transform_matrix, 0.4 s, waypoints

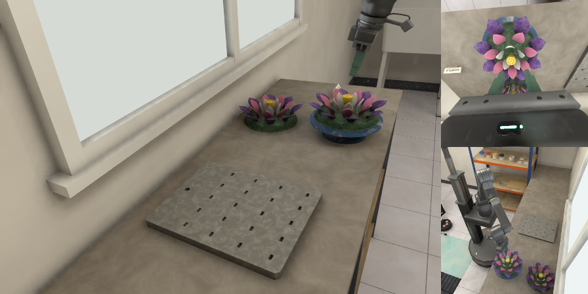R 457 -449 221, 20 0 -98, -2 100 0, 43. Base. Camera 302 566 547, 46 -73 -50, -87 -49 -8
matrix: -0.979 -0.018 0.205 0.457 -0.018 1.000 0.001 -0.449 -0.205 -0.003 -0.979 0.221; gripper: 0.043
base: 0.000 0.000 0.000

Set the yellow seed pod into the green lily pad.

matrix: -0.979 -0.019 0.204 0.422 -0.018 1.000 0.003 -0.414 -0.204 -0.001 -0.979 0.249
